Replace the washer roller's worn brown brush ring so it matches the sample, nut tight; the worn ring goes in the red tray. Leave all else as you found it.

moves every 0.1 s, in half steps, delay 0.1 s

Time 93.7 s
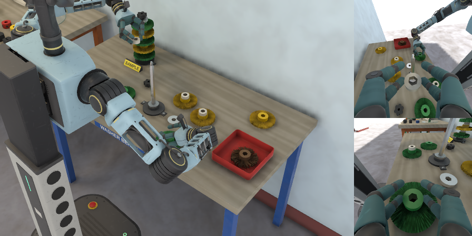C541 R484797563434547558567501575033t519475631i519524631m481528631r481472632e484743470 L452735645548547425416500446031t519524631i519476631m481476631r481523631e353713659

R501388524502494500500t500498500i500503500m500498500r500502500
R503382544502488500500
R504384560500484500500r500502499 Lm500507499
R506388574500482500500r500503499
R506392580500482500500 Lr500494498
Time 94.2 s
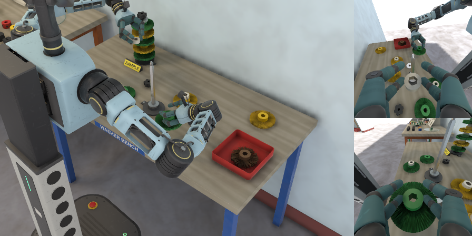C541 R484774571430547554561500579038t519473631i519527631m481528632r481472632e489738471 L452735645548547425416500446031t519524631i519476631m481476631r481523631e353713659

R505392582502480500500m500497499r500503499
R506394580502480500500
R505394584502480500500 Lm500507498
R505398586500482500500 Lr500494499
R505404592500484500500
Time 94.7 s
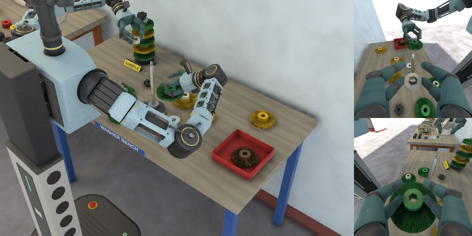C541 R486752588423547543549500587038t519473631i519527631m481528631r481472631e497742493 L452735645547547425416500446031t519524631i519476631m481476631r481523631e353713659

R505412596500486500500r500503499
R505426592502488500500
R503440582502490500500
R502458560502494500500m500496499
R503472540502496500500
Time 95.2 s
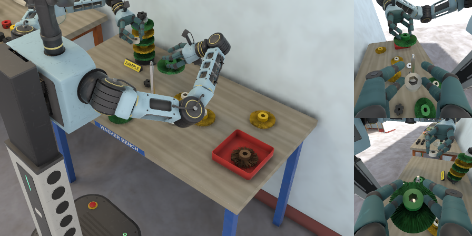C541 R487736608419547534539501592038t519473631i519527631m481528631r481472631e500735521 L452735645548547425416500446031t519524631i519476631m481477631r481524631e353713659

R501486520
Rr500504500 Lm500506498r500493499
hold
hold
hold
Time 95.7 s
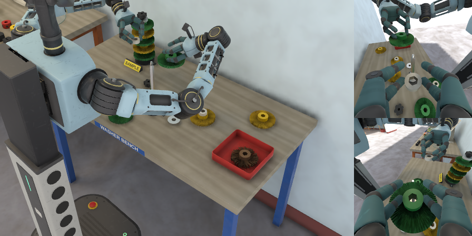C541 R487733612418547533538500593038t519473631i519527631m481528631r481472631e500732528 L452735645548547425416500446031t519524631i519476631m481477631r481524631e353713659

Lr500493498
R500498496
hold
Lr500493498
R500500496r500505499
Lm500506499
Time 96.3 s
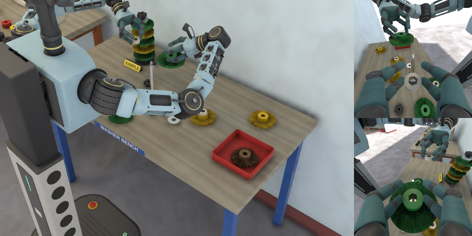C541 R488733611418547534538500592038t519473631i519527631m481528631r481472631e500732528 L452735645548547425416500446031t519524631i519476631m481476631r481523631e353713659

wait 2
R498498498
R496498498
R488498502
R474500507
R449500518 Lm500507498
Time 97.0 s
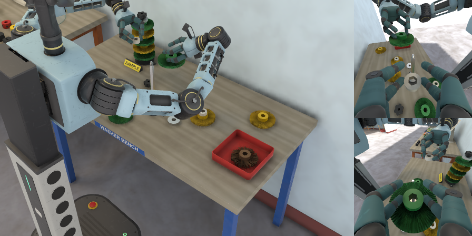C541 R487733611418547534538500592038t519473631i519527631m481528631r481472631e500732528 L452735645548547425416500446031t519524631i519476631m481476631r481523631e353713659

R425500530m500496500e492510514 Lr500494498
R411500535
R409504535 Lm500507498
R429514528500500500500m500495499 Lr500494499
R453526517
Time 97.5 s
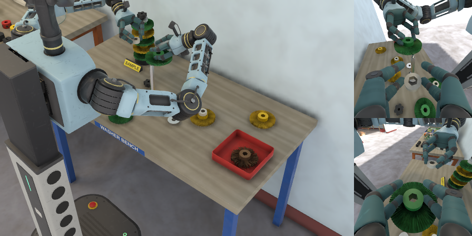C541 R473734617418547533538500593038t519473631i519527631m481528631r481472631e498735530 L451735645548547425416500446031t519524631i519476631m481476631r481523631e353713659

R478536507 Lm500507499
R492542500
R498546496
R500546496
R500550496
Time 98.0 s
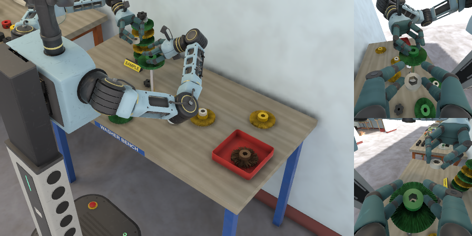C541 R467741620418547533538500593038t519473631i519527631m481528631r481472631e496739530 L452735645548547425416500446031t519524631i519476631m481477631r481524631e353713659

R500558498m500495499r500505499
R498578498
R498600498 Lm500507498
R500622496
R500634496
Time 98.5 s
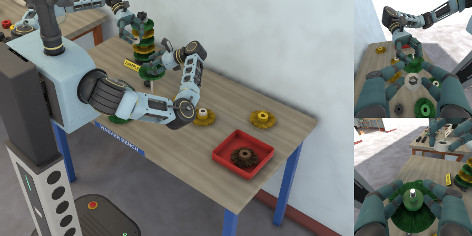C541 R467756620418547533538500593038t519473631i519527631m481528631r481472631e493744528 L451735645548547425416500446031t519524631i519476631m481477631r481524631e353713659

R500638496
R500634498e474526511
R500618498e477518517 Lm500506498r500493498
R500598496
R498570496
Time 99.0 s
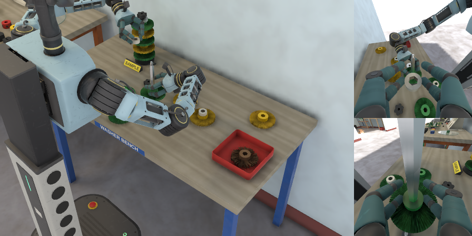C541 R467786620418546533538500593038t519473631i519527631m481528631r481472631e486752530 L451735645548547425416500446031t519524631i519476631m481477631r481524631e353713659

R498546496t500494500i500505500m500500499r500499499
R498524498t500491500i500509500m500505499r500495499
Ri500508500m500506499r500493499
Rm500507499r500493500
R502498498m500505500
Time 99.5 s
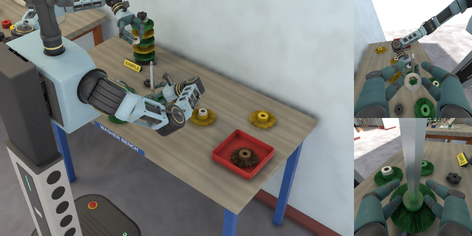C541 R467795620418547533538500593052t519466631i519534631m481531631r481469630e485753531 L451735645548547425416500446031t519524631i519476631m481476631r481523631e353713659

R508494494
R520488489
R541480479m500501501
R561472472
R585468463
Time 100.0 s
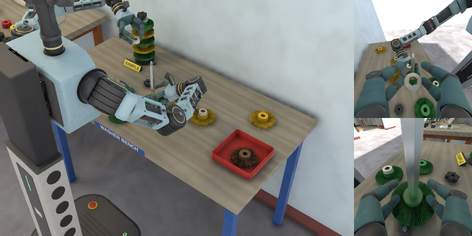C541 R470793619418547533538500593055t519464631i519536631m481536631r481464631e486752531 L451735645548547425416500446031t519524631i519476631m481476631r481523631e353713659

R603466455500502500500
R610472449500510500500 Lm500507499
R610478447500522500500
R598490451500532498500
R583498457500540498500
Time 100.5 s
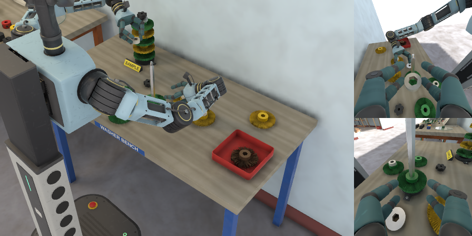C541 R491787610420547538543500590056t519464631i519536631m481536631r481464631e492747527 L452736645548547425416500446031t519524631i519476631m481476631r481523631e353713659

R567504462500544500500e510508424
R559506468500546500500
R555508470500546500500
R553508470500546500500 Lr500494499
R551508470500546500500 Lm500507498
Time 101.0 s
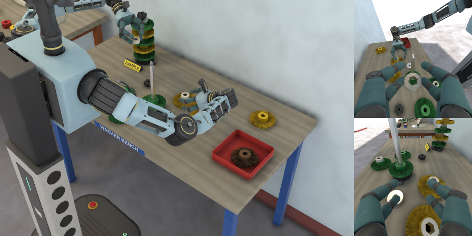C541 R507788603436548560568500573056t519464631i519536631m481536631r481464631e494748512 L452735645548547425416500446031t519524631i519476631m481476631r481523631e353713659

R551508470502546500500
R551508472502546500500
R551508472502544500500
R543506477500536500500
R531504481500528500500 Lm500506498
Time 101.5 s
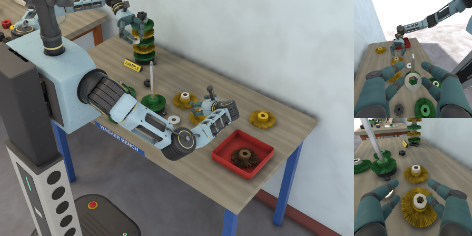C541 R519790598459547578589500546056t519464631i519536631m481536631r481464631e492750497 L452735645548547425416500446031t519524631i519476631m481477631r481524631e353713659

R518502489
Lr500493498
hold
R498498500500502500500
hold
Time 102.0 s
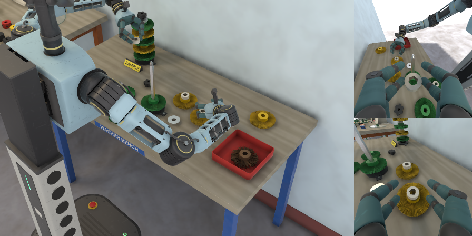C541 R524791596469547583594500535056t519464631i519536631m481536631r481464631e491750493 L452735645548547425416500446031t519524631i519476631m481477631r481524631e353713659

hold
hold
R498506502 L502500490
R496514508 L511500478m500506499
R492528516 L523502457500502500500
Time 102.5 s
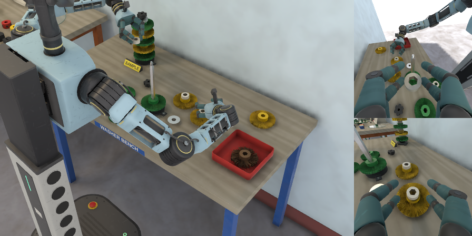C541 R524791596470547583594500534056t519464631i519536631m481536631r481464631e491750493 L452735644548547425416500446031t519524631i519476631m481476631r481523631e353713659

R489538524 L538504437500504500500e530500499
R487546528 L551506416502506500500e546496499
R487544528 L559508402502506500500
R489536524 L559508402502506500500
R494524516t500506500i500494500m500494500r500506501 L553508412500504500500
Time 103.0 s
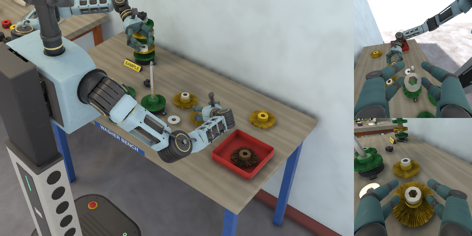C541 R522800601469547583594500534056t519464631i519536631m481536631r481464631e489754499 L462737629545547424414500449031t519524631i519476631m481476631r481523631e360713659

Rt500503499i500495499m500495499r500505500 L538514435
Rt500514497i500479496m500479496r500521496 L521526459
Rt500505500i500495500m500495500r500505500 L509534480m500507498
Rt500504501i500497501m500496501r500500501 L500540492
R498498500t500505499i500492498m500487497r500513497 L498542498r500494499
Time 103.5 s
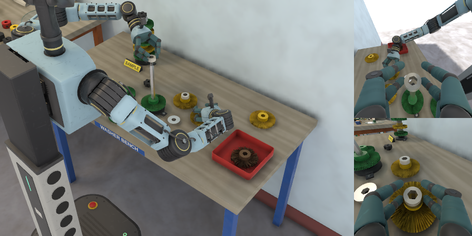C541 R521802603470547583594500534033t519474630i519524630m481528631r481472631e489755502 L469742618543547423413500451031t519524631i519476631m481476631r481523631e368715658

Rt500517495i500475491m500471490r500530490 L498542500
Rt500520492i500469486m500466485r500536485 L498544498e506516496
R498496500t500495502i500509503m500499500r500502500 L498548498e506514496
R498488500 L498564498
R496474500t500486505 L498582498
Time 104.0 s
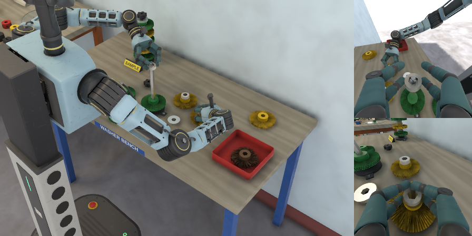C541 R521802603470547583594500534008t519484628i519509626m481527631r481473631e489755502 L469752618544547423413500450031t519524631i519476631m481477631r481524631e368719657

R498448498m500497500r500503500e515482480 L498604498m500506499
R496424498e519474473 L498618498
R490404500502494500500m500496500r500504500e523466473 L498626500
R480394501502488500500t500498500i500503500m500497500r500503500 L498624498r500493498
R470392503502482500500r500503499 L498608498
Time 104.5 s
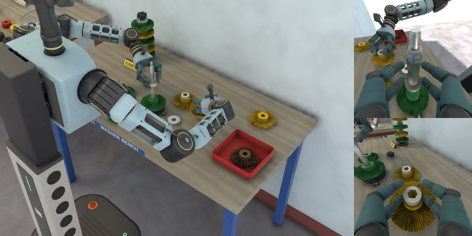C541 R520789603469547582594500535035t519474631i519525631m481528632r481472632e491751497 L469775618543547423413500451031t519524631i519476631m481477631r481524631e370728654

R460394505500476500500i500502500 L498588498502500500500m500506499
R452398505500470500500 L498560498
R446398506500468500500m500497499 L498540498t500506500i500494500m500500499r500499499
R444400506500466500500 L498522498t500509500i500492500m500496500r500503499
R444400506500466500500 Lm500494500r500505499
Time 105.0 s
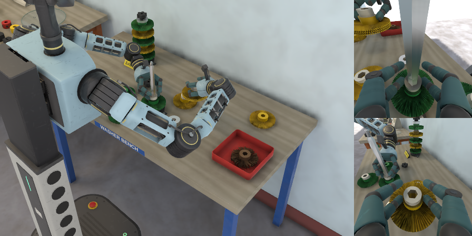C541 R511767604454547575585500552039t519473631i519527631m481528632r481472631e496744496 L468790618543547423413500451036t519526631i519474631m481476631r481524631e373737650

R442400506500466500500 Lt500504500m500494500r500506499
R440402508502468500500r500504499 L498498502t500504500i500495500m500492500r500508500
R434404510502468500500m500496499 L494494508t500504500i500495500m500492500r500508501
R428408510500470500500 L487488520e496488508
R426416510500472502500 L477480537e486482514
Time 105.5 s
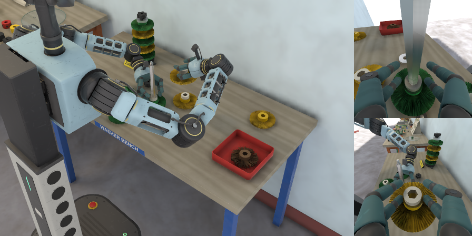C541 R497745606437548561569499572039t519473631i519528631m481528631r481472631e500738505 L468791619543548423413500451054t519535631i519465631m481466631r481534631e373737650

R428426508500474502500 L464472559
R442444506500480500500 L451468581r500501500
R458462505500488500500 L443466594
R476480501500494500500 L439470592
L436478578
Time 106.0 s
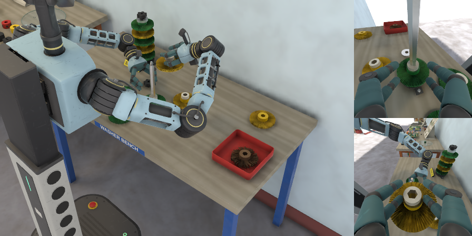C541 R486734607430548552560500580039t519473631i519528631m481528631r481472631e501736510 L460785634544548424413500450055t519536631i519465631m481464631r481536631e368734653

L425490544e450484512
Rr500505499 L416502507e432486510
Rm500496499 L413514465498502500500e420490506
L416520431
L425526406
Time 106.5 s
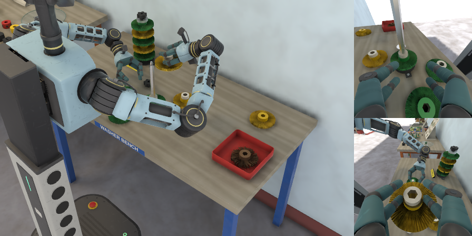C541 R485733607429547552559500581039t519473631i519528631m481528631r481472631e501736511 L442785636544547423413500451055t519536631i519465631m481464631r481536631e351730655

L433526392500502500500
L443524396
L451520408
L464514431
Rm500495499 L475510453
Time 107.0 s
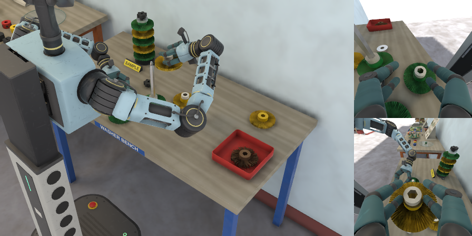C541 R485733607429547552559500581039t519473631i519528631m481528631r481472631e501736511 L431790618543548423413500451055t519536631i519465631m481464631r481536631e339730653

L487504474
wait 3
Rr500505499
hold
hold
R498498498
hold
hold
R490498506r500506500e502496504 L500506496e508498502
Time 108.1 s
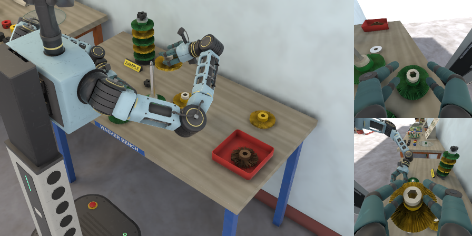C541 R485733607429547552559500581039t519473631i519528631m481528631r481472631e501736511 L429791613543547423413500451055t519536631i519465631m481464631r481536631e337730653

R478500513502498500500m500495500e500498510 L502514490
R457500529502498502500r500506499 L506528484
R441500542502498502500 L511540476
R426500554502498502500m500494499 L513546472
R422502556502496502500 L513544472
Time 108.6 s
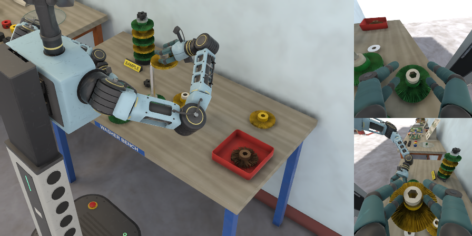C541 R479733611428547552558500581039t519473631i519528631m481528632r481473631e501736514 L430795611543547423413500451055t519536631i519465631m481464631r481536631e339732653

R437512544 L511536478
R457522529502498502500 L507524482t500495500i500505500m500505500r500495500
R478534513 L504512488
R490538504 Lt500495500i500505500m500505500r500495500
R498542500 Lt500495500i500505500m500505500r500495500
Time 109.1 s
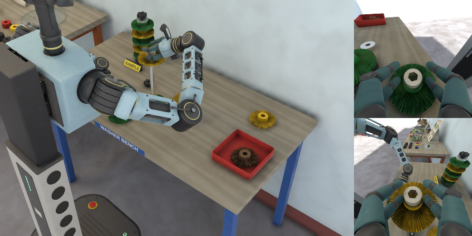C541 R467737620426545550557500583039t519473631i519528631m481528632r481473631e498739521 L432802607543547423413500452049t519532631i519467631m481467631r481533631e343737651

R500544498 Lt500495500i500505500m500505500r500495500
R500544498m500493498 Li500505500m500505500r500495500
R498546498 L498500500500500498500t500492498i500512498m500512498r500488498
R498550498r500505498 Lt500484495i500524492m500524492r500476492
R498558498 L498498498500500500500t500501500i500499500m500502500r500498500
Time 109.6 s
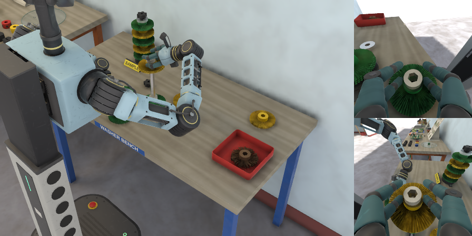C541 R467747620426545551557500582039t519473631i519528631m481527631r481472631e496744519 L432802607543547423413500451030t519523630i519477630m481473631r481527631e343737651

R500578498 L500488498t500505502i500493502
R500600498 L500472498m500502500
R498616498r500506499e478532493 L500444500r500497500
R498622498e476530497 L500420502t500501500
R498610498m500495499 L502400510500498500500i500499500m500504500r500496499
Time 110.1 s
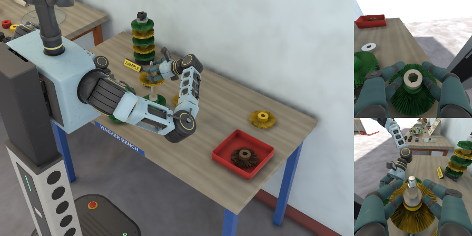C541 R467764620426545551557500582039t519473631i519528631m481527631r481472631e493749518 L432798607543547423413500451034t519525631i519475631m481472631r481528632e342735652

R498590498 L505392518t500502500i500498500m500503500r500497499
R498564498 L509390530i500498500
R498542498t500494500i500506500m500501500r500501500 L513394540m500503499e492456512
R500522498t500491500i500509500m500506500r500497500 L515396548498498500500
R500510498498502500500i500508500m500507500r500495500 L516398553
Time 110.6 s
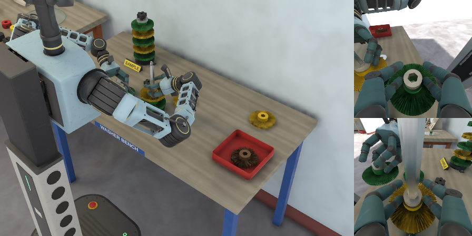C541 R467782620426545551556500583040t519472631i519528631m481527631r481472631e489753518 L434777612544548424413500450038t519527631i519473631m481472632r481528631e337725654

Rm500507500r500494501 L516398555
R500498498500500500500r500495500 L518398555500498498500m500503499r500497499
R506494492r500496500 L524400555500496498500
R516490487500500498500 L532402553
R533480473 L548406554e546478513
